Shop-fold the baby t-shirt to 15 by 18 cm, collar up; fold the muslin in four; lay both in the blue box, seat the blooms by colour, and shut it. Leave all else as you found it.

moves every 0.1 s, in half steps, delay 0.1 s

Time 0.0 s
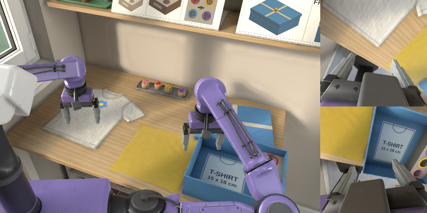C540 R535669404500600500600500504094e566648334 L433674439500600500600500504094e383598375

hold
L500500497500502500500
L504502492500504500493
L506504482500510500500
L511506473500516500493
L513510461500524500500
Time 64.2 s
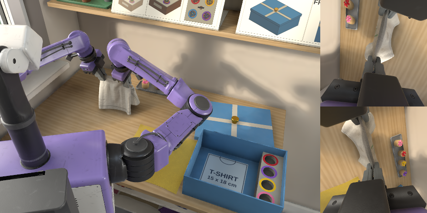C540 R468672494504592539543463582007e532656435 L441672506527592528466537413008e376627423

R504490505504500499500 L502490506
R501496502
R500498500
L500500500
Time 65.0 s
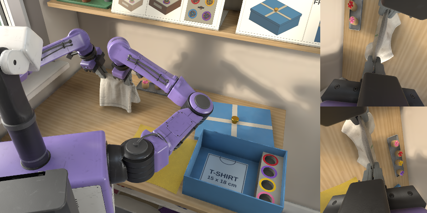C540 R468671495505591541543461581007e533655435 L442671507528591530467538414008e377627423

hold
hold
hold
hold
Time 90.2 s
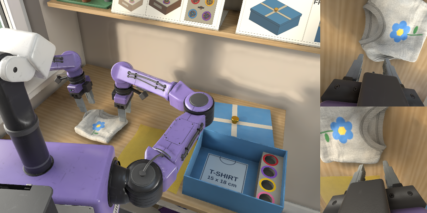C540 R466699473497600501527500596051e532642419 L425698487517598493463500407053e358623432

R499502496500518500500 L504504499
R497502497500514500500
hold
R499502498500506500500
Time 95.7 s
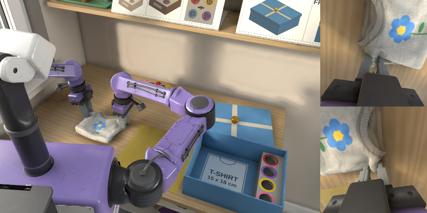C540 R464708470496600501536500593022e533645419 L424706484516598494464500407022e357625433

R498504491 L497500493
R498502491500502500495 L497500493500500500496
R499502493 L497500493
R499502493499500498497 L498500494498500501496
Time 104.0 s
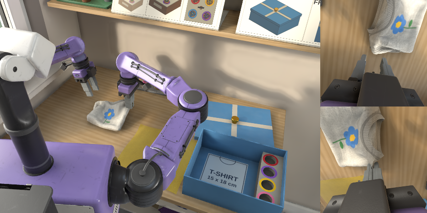C540 R470695485497600501536500593005e527641422 L427692505522597491464500407039e374634437

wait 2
R499498498
R497494497
R495490494
R492484491
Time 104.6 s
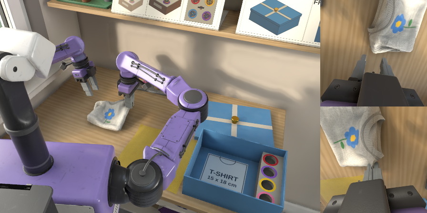C540 R470694485497600501536500593005e527641422 L427692505522597491464500407039e374634437

R490478488
R487474484
R485470481
R484468480
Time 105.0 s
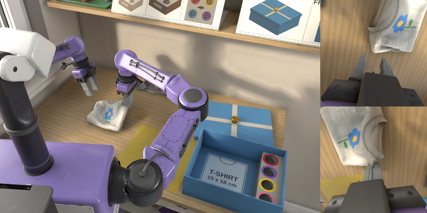C540 R468691483497600501536500593005e527639421 L427692505522597491464500407039e374634437

R484466480
R485466479
R485466481
R485470481
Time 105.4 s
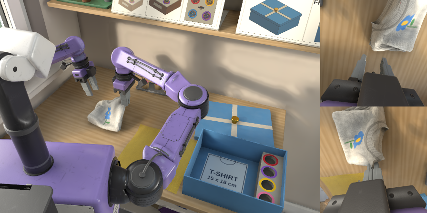C540 R466686480497600501536500593005e527635420 L427692505522597491464500407039e374634437

R486472483e499492498
R487476484e500492497
R491480489
R494486492
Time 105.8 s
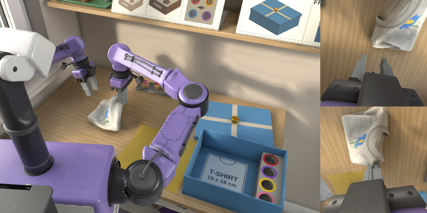C540 R464682477497600501536500593005e527634420 L427692505522597491464500407039e374634437

hold
hold
hold
hold
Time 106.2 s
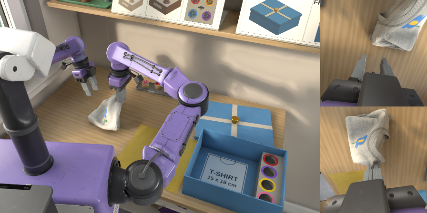C540 R463681477497600501536500593005e527633420 L427692505522597491464500407039e374634437

R500502500
R503508503
R505516506
R508526509
R509536514
R511542517
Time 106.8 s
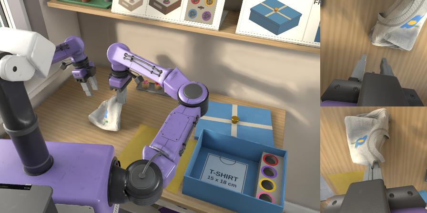C540 R464682477497600501536500593005e527634420 L427692505522597491464500407039e374634437

R512548518
R514552520e503536507
R514556520e502538509
R513556523
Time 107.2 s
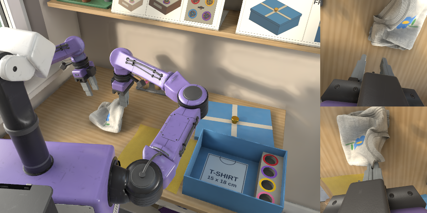C540 R465690480497600501536500593005e527639421 L427692505522597491464500407039e374634437

R513554523 L500500500500498500500
R512552521 L500500497500496500500
R511546517 L500500497500492500500
R510542515 L501498494498486501500
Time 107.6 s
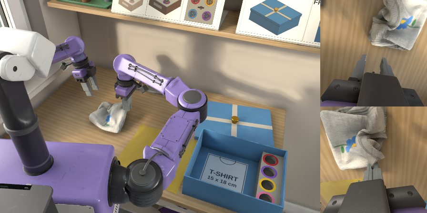C540 R467698484497600501536500593005e527643422 L427692505522597492465500406039e373634437

R507532512 L501498494500480503500
R505522509500500500510 L502498493500476503500
R504514505500500500505 L501498492499470506500e486486496
R503506503500500500511 L501498492499468506500
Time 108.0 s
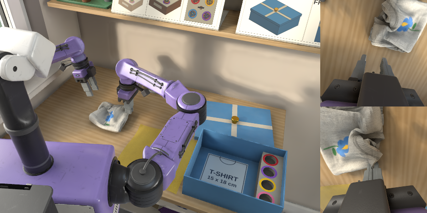C540 R469703485497600501536500593013e526645423 L427692504522597494474499403039e372631436

L501498489499464506500
R500500500501500502506 L501498489499460506500
R500496500 L501498489499458506500
R503494500500500500504 L501498489498456507500
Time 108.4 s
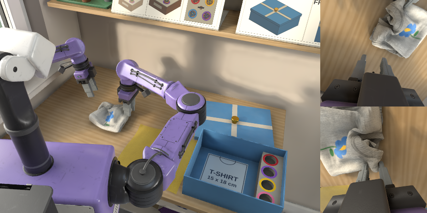C540 R469704486497600501536500593028e527646423 L428691503520598497492499400039e370628435

R505490503 L501498489498456507500
R508488504 L501498486498454507500
R511484504500500500500 L501498486498454507500
R514480504501500502504 L501496486498454507500
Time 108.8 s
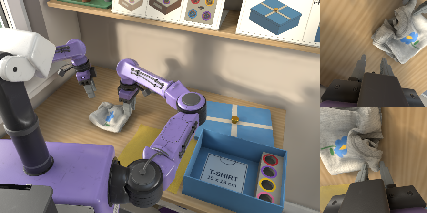C540 R470702486497600501536500593032e527645423 L428691501517599500515498401039e370624433

R518478503 L500498487501456507500
R521476504503500503500 L500498487501458507500
R524474504504500505500 L500498487499460506500
R527470504502500506503e521502488 L500498487498462507500
